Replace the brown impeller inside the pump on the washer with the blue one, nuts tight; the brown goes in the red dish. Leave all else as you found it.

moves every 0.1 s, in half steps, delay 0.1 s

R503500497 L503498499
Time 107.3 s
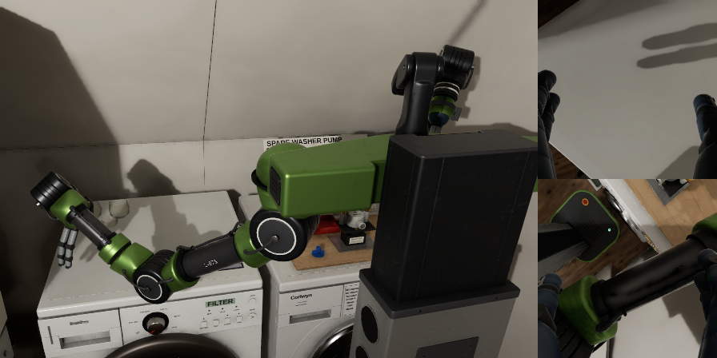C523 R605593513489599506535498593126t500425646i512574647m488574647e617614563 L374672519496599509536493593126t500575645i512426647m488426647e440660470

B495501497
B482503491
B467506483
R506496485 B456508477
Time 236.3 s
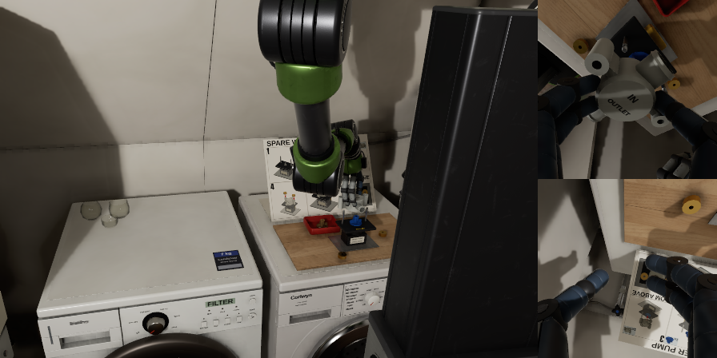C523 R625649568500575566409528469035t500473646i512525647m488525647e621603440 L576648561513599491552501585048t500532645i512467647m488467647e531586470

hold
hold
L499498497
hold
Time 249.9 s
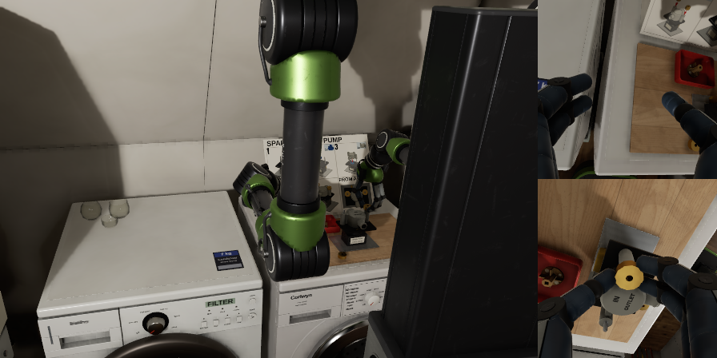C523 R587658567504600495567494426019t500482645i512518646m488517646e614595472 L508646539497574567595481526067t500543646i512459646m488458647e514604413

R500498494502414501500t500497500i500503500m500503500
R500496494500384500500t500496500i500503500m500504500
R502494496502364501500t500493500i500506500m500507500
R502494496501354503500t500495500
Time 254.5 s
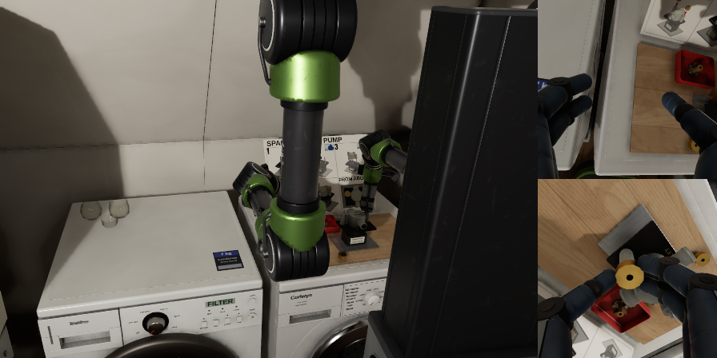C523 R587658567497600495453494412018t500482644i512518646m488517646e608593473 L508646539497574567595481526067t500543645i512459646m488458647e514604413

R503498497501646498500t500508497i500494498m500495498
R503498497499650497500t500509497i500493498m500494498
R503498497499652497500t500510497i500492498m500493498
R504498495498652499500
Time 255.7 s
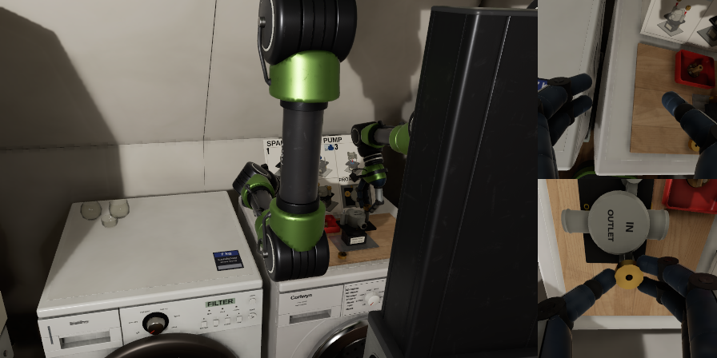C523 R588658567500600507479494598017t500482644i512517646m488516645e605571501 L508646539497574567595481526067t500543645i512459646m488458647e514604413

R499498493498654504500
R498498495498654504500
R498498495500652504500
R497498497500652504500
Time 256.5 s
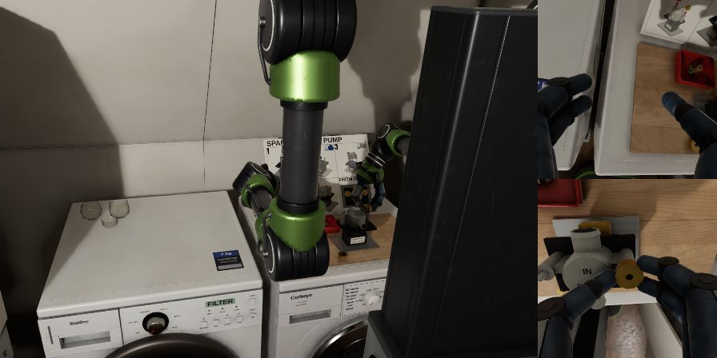C523 R587658567507600500599493512017t500482644i512518646m488516645e614589483 L508646539497574567595481526067t500543646i512459646m488458647e514604413

R496498500505648504500
R496498500505628504500
R496498500506602502500i500492498m500493497
R496498500504566502500
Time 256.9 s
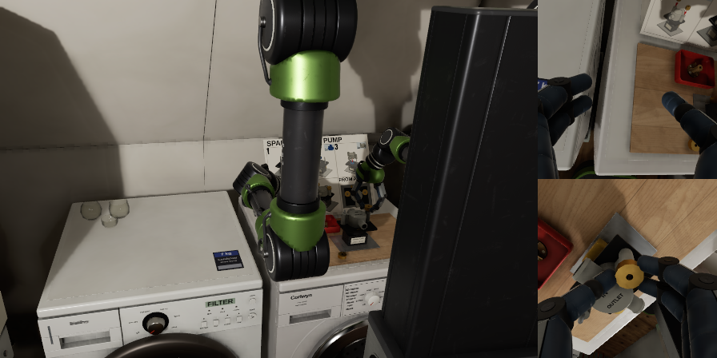C523 R587658567505600495579493440017t500482644i512518646m488516646e615594473 L508646539497574567595481526067t500543646i512459646m488458647e514604413

R496498500504536502500
hold
hold
hold
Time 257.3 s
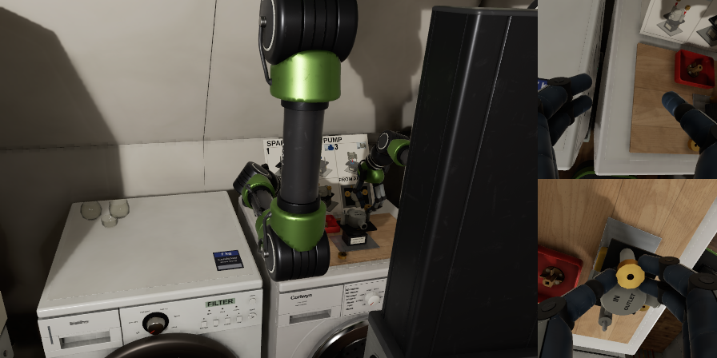C523 R587658567503600496564495424017t500483644i512519647m488517645e614595471 L508646539497574567595481526067t500543646i512459646m488458647e514604413

hold
R499498497502496501500t500506498i500493498m500493498
R499498497500490500500t500502499i500497499m500498499
R499496497500472500500t500499500i500501500m500501500
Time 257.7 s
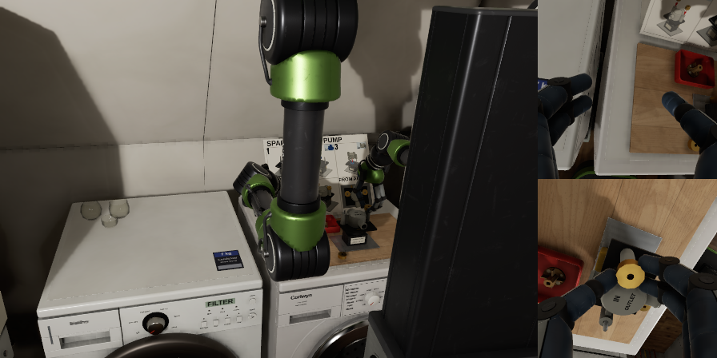C523 R587658567503600496565495424018t500482644i512519647m488517645e614595471 L508646539497574567595481526067t500543645i512459646m488458647e514604413

R500496496500448500500t500498500i500502500m500502500
R500496494500414500500t500497500i500503500m500503500
R503496493500384500500t500496500i500504500m500505500
R502496494502362501500t500494501i500505500m500506501
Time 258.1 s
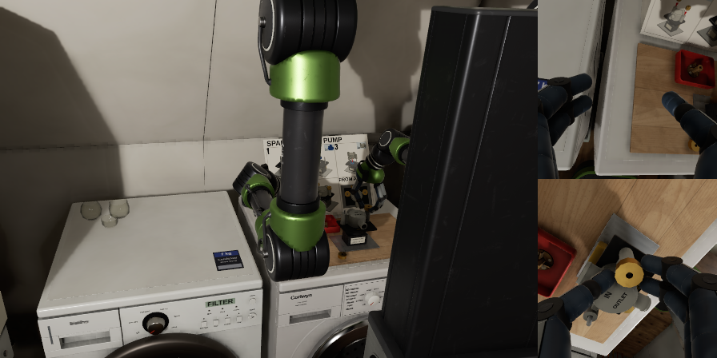C523 R587658566506600497589493455025t500479644i512522647m488520646e615593475 L508646539497574567595481526067t500543645i512459646m488458647e514604413

R504494495501354503500
R502494496498350504500t500496501m500503501
R502496496498350504500m500502500
R502496494499348502500
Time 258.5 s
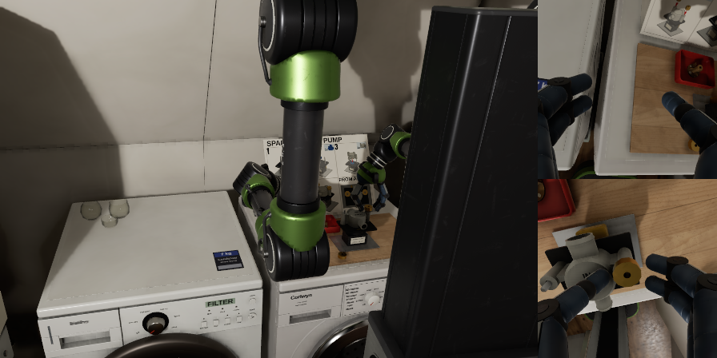C523 R588658566506600502594494534034t500474646i512526647m488525646e614587486 L508646539497574567595481526067t500543645i512459646m488458647e514604413

R502496494497348501500m500501500
R504496495497350501500
R504494495498350499500
R506494496498350499500
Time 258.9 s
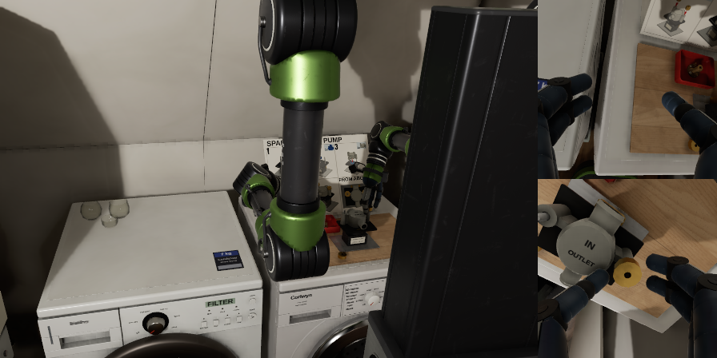C523 R589658566502600506539493592035t500473646i512526647m488526646e610578497 L508646539497574567595481526067t500543645i512459646m488458647e514604413

R503496497498348499500
R503496499497348497500
R503496499499348497500
R504496500499348497500
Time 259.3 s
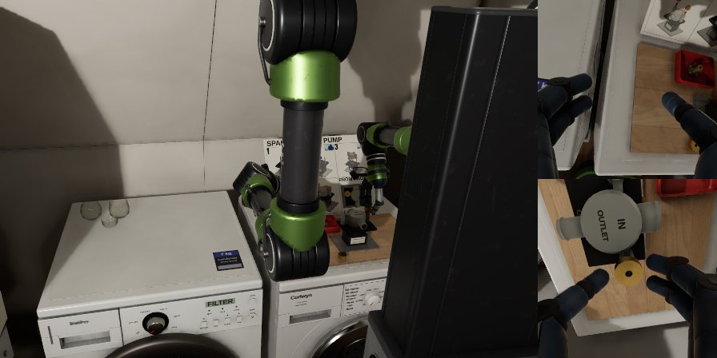C523 R589658566497600506459493591035t500473646i512526647m488526646e605573500 L508646539497574567595481526067t500543645i512459646m488458647e514604413

R504496502499350497500
R502498501500350496500
R501498503502348496500
R499498502503348497500
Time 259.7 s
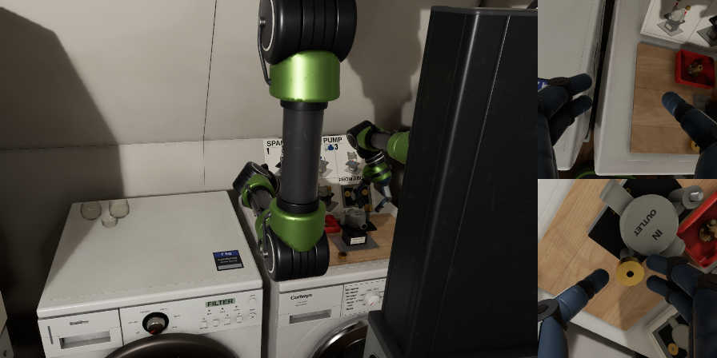C523 R589658567493600501405493532035t500473646i512526647m488526646e602580492 L508646539497574567595481526067t500543646i512459646m488458647e514604413

R499498502503348497500
R500498500503348497500
R500498500503348497500
R498498499503348499500
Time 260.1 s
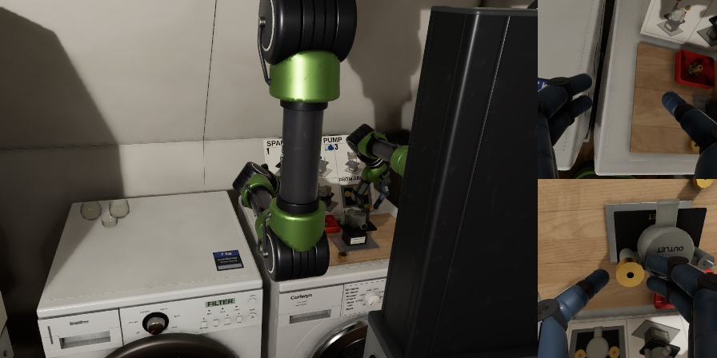C523 R588658567494600496413493451035t500473646i512526647m488526646e605589480 L508646539497574567595481526067t500543645i512459646m488458647e514604413

R497498501504352500500
R497498501504372500500
R499498502506398500500
R500498500504436500500
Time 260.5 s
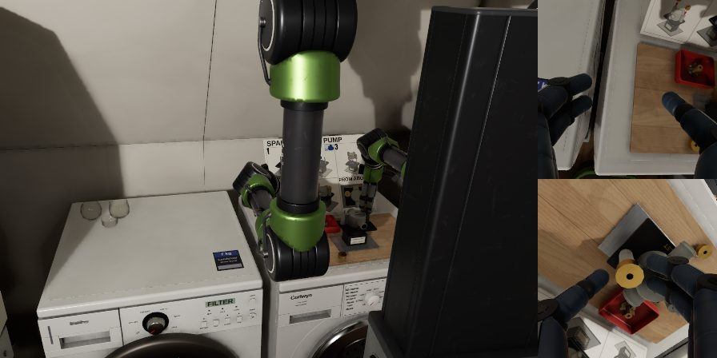C523 R588658567498600494468493406035t500473646i512526647m488526646e610594472 L508646539497574567595481526067t500543645i512459646m488458647e514604413

hold
R501500498502486501500
R501500498
hold
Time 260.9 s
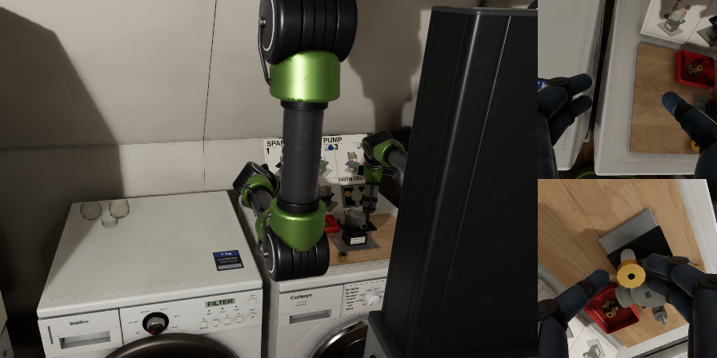C523 R588658568499600495482495402035t500473646i512526647m488526646e611595470 L508646539497574567595481526067t500543646i512459646m488458647e514604413

hold
Rt500505500i500495500m500496500
Ri500494500m500495500
Rt500506500
Rt500505500i500494500m500495500
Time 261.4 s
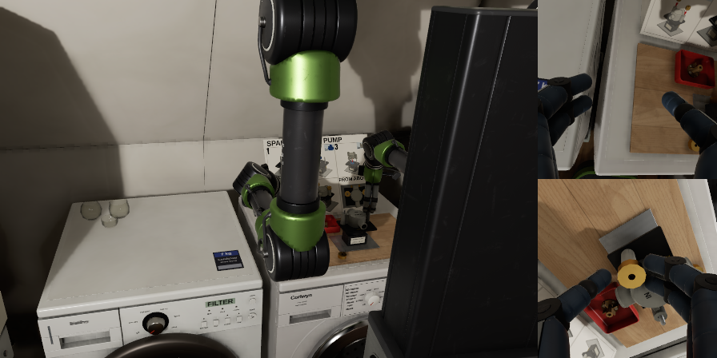C523 R588658568499600495482495402027t500478646i512522647m488522646e611595470 L508646539497574567595481526067t500543646i512459646m488458647e514604413

Rt500504500i500499500m500495500
Rt500501499i500498499m500499500
R501498498500504500500t500504498i500495498m500498499
R501500498500524500500t500506497i500494498m500496498
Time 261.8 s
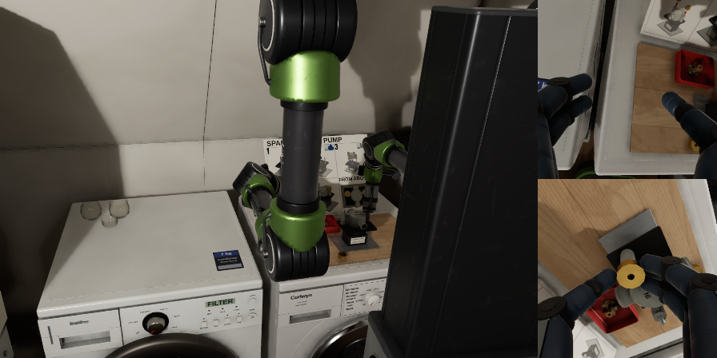C523 R588658567499600495482495402021t500482645i512520647m488519647e611595470 L508646539497574567595481526067t500543645i512459646m488458647e514604413

R501500498500550500500t500506498i500494498
R501500498500586500500t500506498i500493498m500495498
R501498498500616500500t500506498
R503498499500636500500t500508498i500493498m500495499
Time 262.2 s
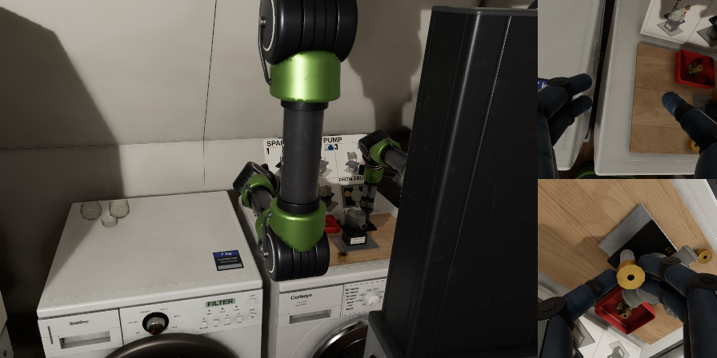C523 R588658567496600495446494416018t500483644i512519646m488518645e608593474 L508646539497574567595481526067t500543646i512459646m488458647e514604413

R503498499501648498500t500509497i500492498m500494499
R503498497501652498500t500510496i500491497m500494498
R502498496499652497500
R502498496499652497500
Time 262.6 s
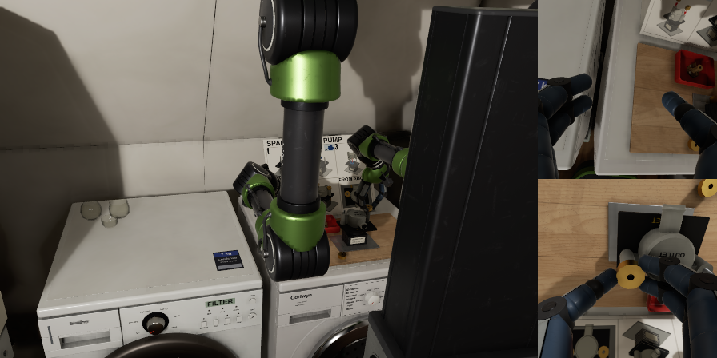C523 R588659567493600499402493481017t500483644i512518646m488517646e604586484 L508646539497574567595481526067t500543645i512459646m488458647e514604413

R502498494499652497500
R503498493498654499500
R504498491496654498500
R502496490496654500500
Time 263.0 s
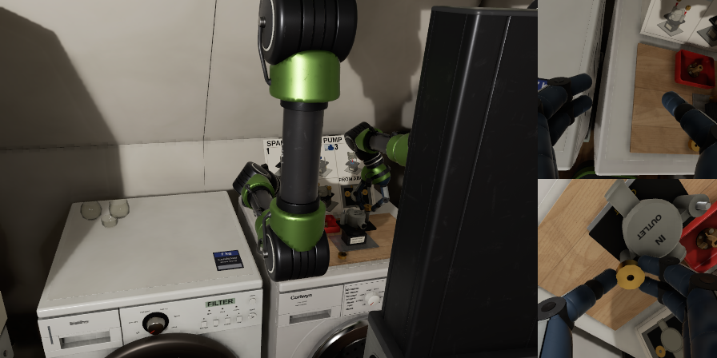C523 R588659567495600505420493559017t500483644i512518646m488517645e602576496 L508646539497574567595481526067t500543645i512459646m488458647e514604413

R502496490496652500500
R499496491497652501500
R499498491497654501500
R499498491497654503500
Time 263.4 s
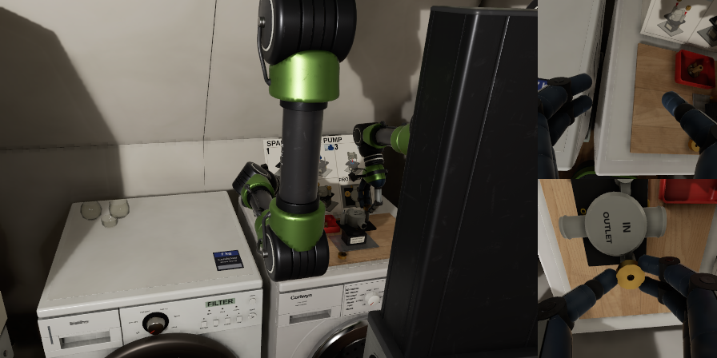C523 R588659566500600507490493599017t500483644i512518646m488517645e605573500 L508646539497574567595481526067t500543646i512459646m488458647e514604413

R499498493497654503500
R499498493498654504500
R496498494498654504500
R495498496500654504500
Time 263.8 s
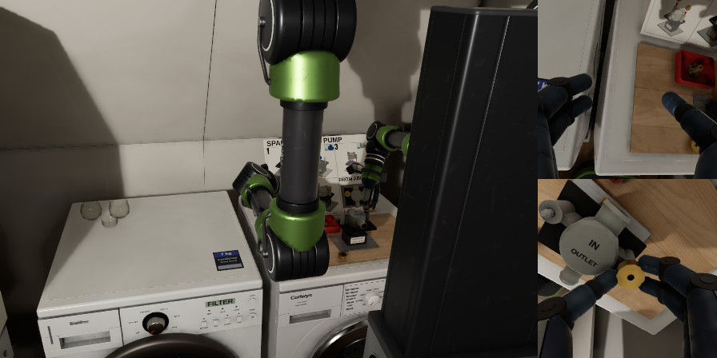C523 R587659566505600505567493574017t500483644i512518646m488517645e611580494 L508646539497574567595481526067t500543645i512459646m488458647e514604413

R495498496500654506500
R495498496500654504500
R494498498500654504500
R494498500502652505500
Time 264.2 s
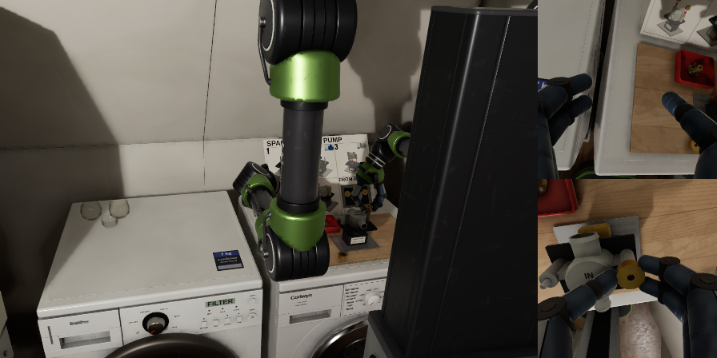C523 R587659566507600499600493500017t500483644i512519646m488517645e614589482 L508646539497574567595481526067t500543646i512459646m488458647e514604413

R496498500502648505500
R496496500505630504500
R495496502505604504500
R495496502504566502500
